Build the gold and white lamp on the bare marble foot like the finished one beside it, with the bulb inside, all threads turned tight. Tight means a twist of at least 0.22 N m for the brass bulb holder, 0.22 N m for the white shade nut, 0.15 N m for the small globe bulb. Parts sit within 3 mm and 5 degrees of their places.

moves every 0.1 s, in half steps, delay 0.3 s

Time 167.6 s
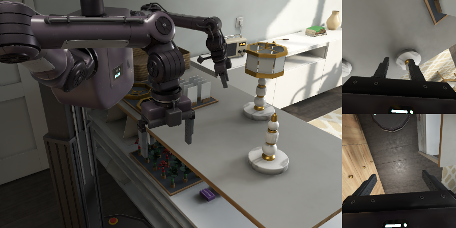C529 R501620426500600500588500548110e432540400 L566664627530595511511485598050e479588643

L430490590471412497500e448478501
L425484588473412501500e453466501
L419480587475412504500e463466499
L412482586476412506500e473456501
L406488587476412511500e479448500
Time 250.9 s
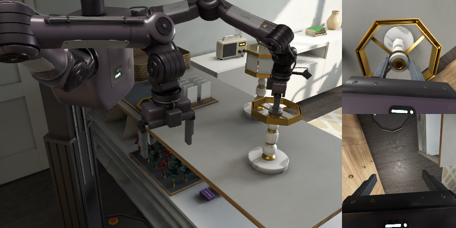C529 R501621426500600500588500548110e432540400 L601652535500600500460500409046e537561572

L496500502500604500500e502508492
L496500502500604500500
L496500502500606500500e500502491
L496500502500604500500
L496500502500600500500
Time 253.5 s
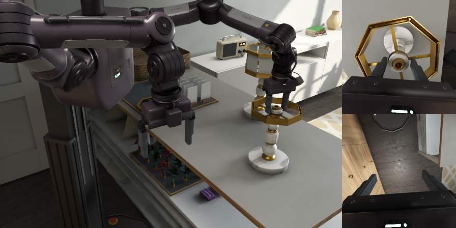C529 R501620426500600500588500548110e432539400 L601652535500600500409500459056e538565573

L496498502500396500500e500498491
L497496499502398499500e499498489
L496498502500398500500e501504490
L496498502500398500500e501506490
L496498502500396500500e501504490
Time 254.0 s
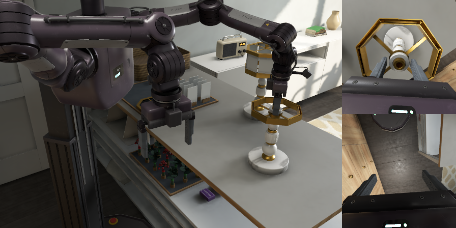C529 R501620426500600500588500548110e432539400 L601652535500600500485500401056e538567573

L496500502500396500500e501500488
L496500502500396500500
L496498502500398500500e501506490
L497498504500398500500e501498488
L498496501500396500500
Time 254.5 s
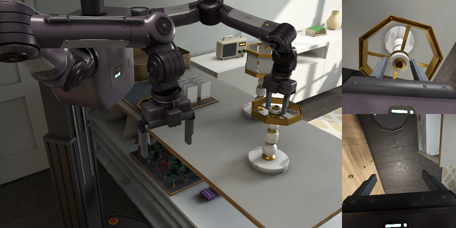C529 R501621426500600500588500548110e432539400 L601652535500600500575500433056e538566573

L496498502500396500500e501504490
L495500503500398500500e501502490
L496498502500398500500e501504490
L496498502500400500500e501500488
L496498502500432500500
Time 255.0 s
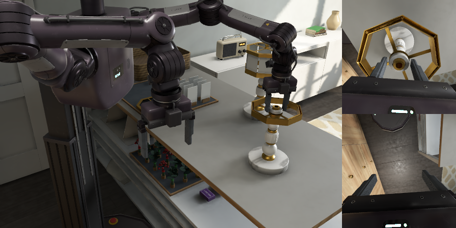C529 R501620426500600500588500548110e432539400 L601652535500600500597500526056e538567573

L496498502500474500500
hold
L496500502500500500460
L496498502500500500460
L496498502500500500460
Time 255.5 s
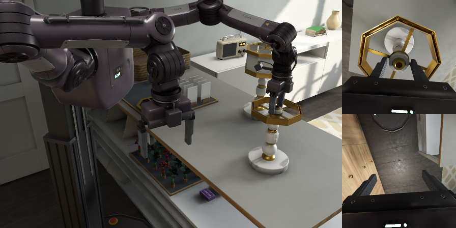C529 R501620426500600500588500548110e432539400 L601652535500600500565500576056e538566573

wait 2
L496498502500500500490
L496498502500504500490
L496500502499536498490
L496500502499578498500
L496500502500600500500
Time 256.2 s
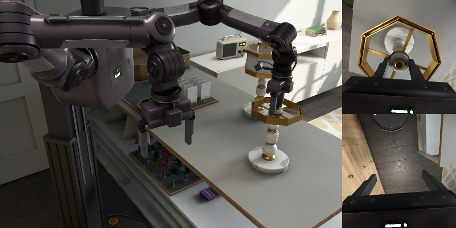C529 R501620426500600500588500548110e432539400 L601652535500600500565500576046e538566573

L496500502500604500500e497482481
L496500502500604500500
L496500502500604500500e500496487
L496500500500604500500e501504493
L496500500500604500500e502510492
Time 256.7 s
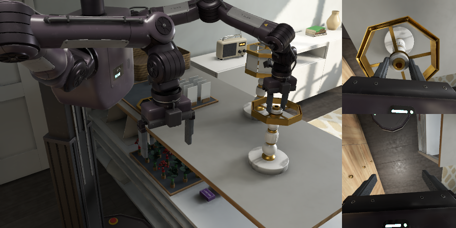C529 R501620426500600500588500548110e432539400 L601652535500600500599500516046e538563573

L496500500500604500500
L496500500500604500500e501504493
L494500501500604500500e502508492
L494500501500604500500e502508495
L495500503500604500500e502508492
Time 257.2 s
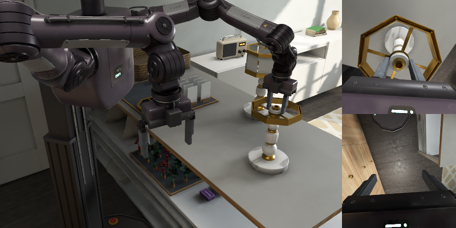C529 R501620426500600500588500548110e432539400 L601652535500600500567500426046e537561572

L495500503500604500500
L495500503500604500500e501504490
L495500503500604500500e503512494
L495500503500604500500
L495500503500604500500e501504490
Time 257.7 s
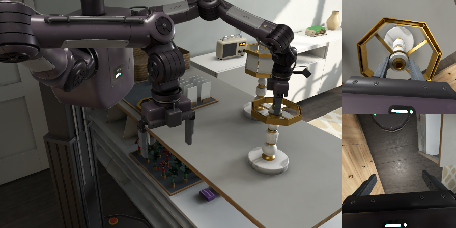C529 R501620426500600500588500548110e431539400 L601652535500600500474500404046e537561572

L495500503500604500500e503512494
L495500503500604500500
L495500503500604500500e501500488
L496500505500604500500
L496500505500604500500
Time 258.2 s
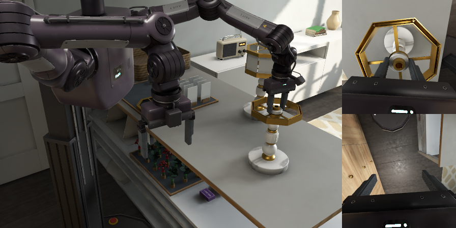C529 R501621426500600500588500548110e432539400 L601652535500600500405500470046e537561572

L496500505500600500500
L497500504500568500500
L497500504500526500500
hold
hold
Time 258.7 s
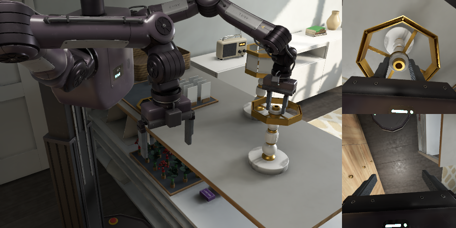C529 R501621426500600500588500548110e432539400 L601652535500600500423500564046e536557571

L497500504500500500510
hold
hold
hold
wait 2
L496498502500482500500
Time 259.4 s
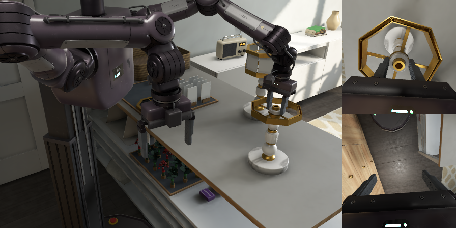C529 R501620426500600500588500548110e432539400 L601652535500600500431500572046e536557570

L496498502500442500500
L498498501500410500500
L498498501500398500500
L498498501500396500500
L496498502500396500500
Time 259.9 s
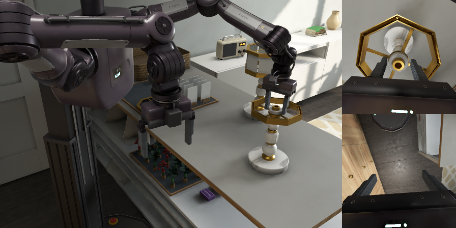C529 R501620426500600500588500548110e432539400 L601652535500600500418500557056e536558571

L496498502500396500500
L496498502500396500500
L496500502500396500500
L496500502500398500500e503514494
L496498502502396499500e501506490
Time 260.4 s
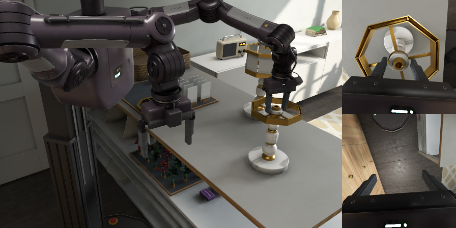C529 R501620426500600500588500548110e432539400 L601652535500600500408500462056e538564573

L496498502502396499500e501502488
L496498502500396500500e500500491
L498498501499396498500e501502490
L498498501500396500500
L496500502500398500500e501502488
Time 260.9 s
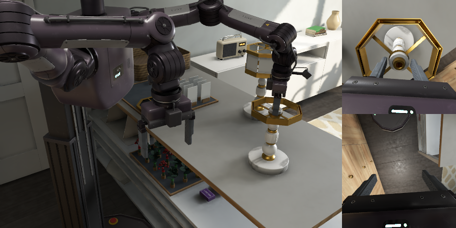C529 R501621426500600500588500548110e432539400 L601652535500600500482500402056e538567573

L496500502500396500500e500498491
L496498502500396500500e501504493
L496498502500396500500e501506493
L496498502500396500500e500502491
L496498502500396500500e500500491
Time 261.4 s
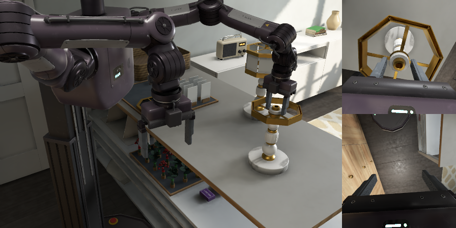C529 R501620426500600500588500548110e432539400 L601652535500600500573500432056e538566573

L496498502500396500500
L496498502500396500500e501506490
L497500504500396500500e500500491
L496498502500414500500
L496498502500454500500
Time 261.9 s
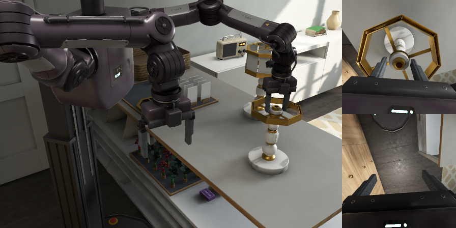C529 R501620426500600500588500548110e432539400 L601652535500600500597500525056e538567573

L496500502500486500500
hold
L496500502500500500460
L496498502500502500460
L496498502500502500460
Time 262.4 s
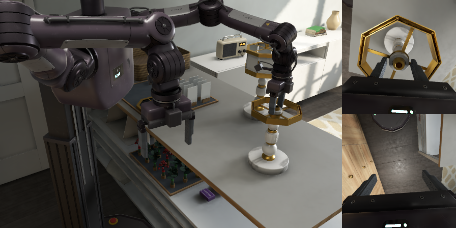C529 R501620426500600500588500548110e432539400 L601652535500600500565500576056e539567573

hold
hold
L496500502500500500460
L496500502500500500490
L496500502500500500490
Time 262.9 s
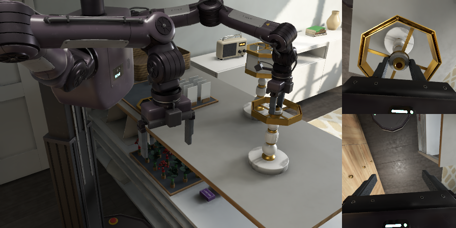C529 R501620426500600500588500548110e432539400 L601652535500600500566500575047e539567573

L496500502500516500490
L496500502500554500500
L496500502500586500500e496482488
L496500502500598500500
L496500502500600500500
L496500502500600500500
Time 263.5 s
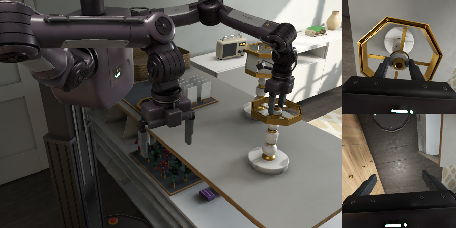C529 R501620426500600500588500548110e432539400 L601652535500600500584500555046e538567573

L496500502500600500500
L496500502500600500500e501504490
L496500502500600500500
L496500502500598500500e502506492
L496500502500598500500e503510494
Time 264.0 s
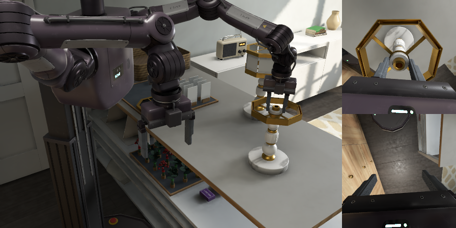C529 R501620426500600500588500548110e432539400 L601652535500600500593500462046e537561572

L496500502500600500500e502510492
L495500503500600500500
L495500503500598500500e503506489
L495500503500600500500
L495500503500600500500e503506489
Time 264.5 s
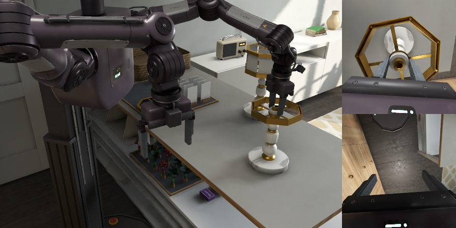C529 R501621426500600500588500548110e432539400 L601652535500600500523500403046e537562572

L495500503500600500500e503508489
L495500503500600500500e503510489
L495500503500598500500e503510489
L495500503500598500500e503508489
L495500503500600500500e503508489
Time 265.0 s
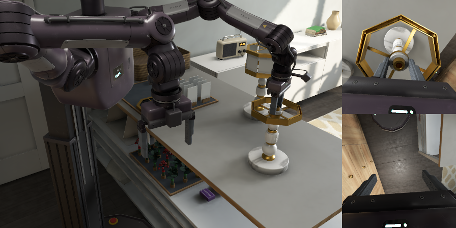C529 R501621426500600500588500548110e432539400 L601652535500600500433500426046e537561572

L496500502500600500500e502508487
L496500502500592500500
L496500502500572500500
L496500502500554500500
L496500502500540500500
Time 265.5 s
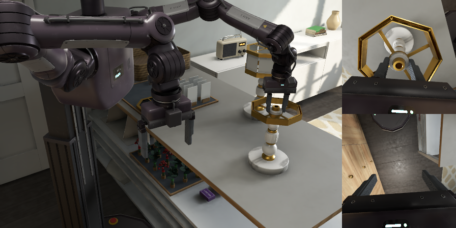C529 R501621426500600500588500548110e432539400 L601652535500600500401500510046e537562572

L496500502500528500500
L496500502500518500500
L496500502500514500500
hold
L496500502500508500500
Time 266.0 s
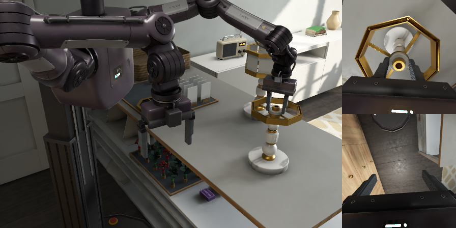C529 R501620426500600500588500548110e432539400 L601653535500600500413500549046e537559571

hold
hold
L496500502500506500500
L496500502500508500500
hold
L496500502500506500500
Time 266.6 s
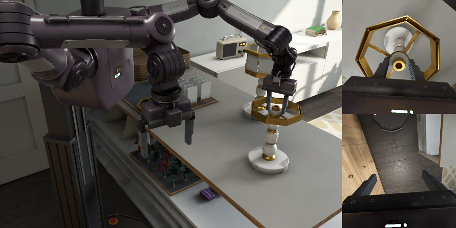C529 R501620426500600500588500548110e432539400 L601653535500600500415500553046e537559571

hold
hold
L496500502500506500513
hold
L496500502500504500500
hold
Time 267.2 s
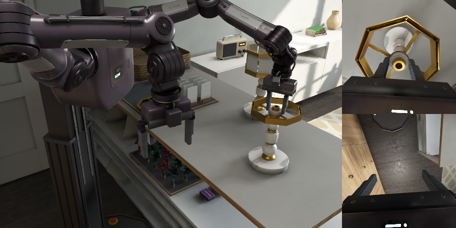C529 R501620426500600500588500548110e432539400 L601653535500600500416500555046e537559571

L497498504
hold
L497488504
L496472502
L494458510500498500500
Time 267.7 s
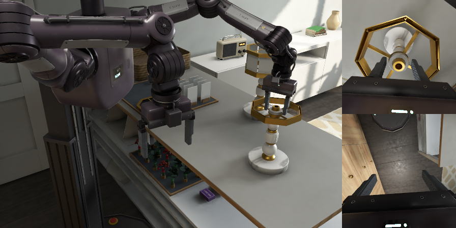C529 R501620426500600500588500548110e432539400 L601653535500600500417500556059e536559570

L487452523500496500500
L477460551499486498500
L464480585498470496500
L453498611495456496500
L448510619493446495500e460520637
